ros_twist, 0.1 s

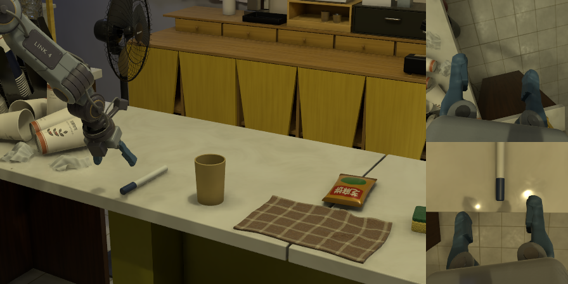R 511 -328 96, 50 5 -87, 23 -97 8, 72. L 330 19 407, -15 -35 -92, -89 45 -3, 72. Camera -634 -1315 685, 79 50 -35, 53 -85 -1

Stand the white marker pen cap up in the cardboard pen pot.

right_twist: {linear: {x: 0.010, y: 0.000, z: -0.062}, angular: {x: 0.17, y: 0.00, z: -0.47}}
right_gripper: {position: 0.072}
left_twist: {linear: {x: 0.000, y: 0.000, z: 0.000}, angular: {x: 0.00, y: 0.00, z: 0.00}}
left_gripper: {position: 0.072}
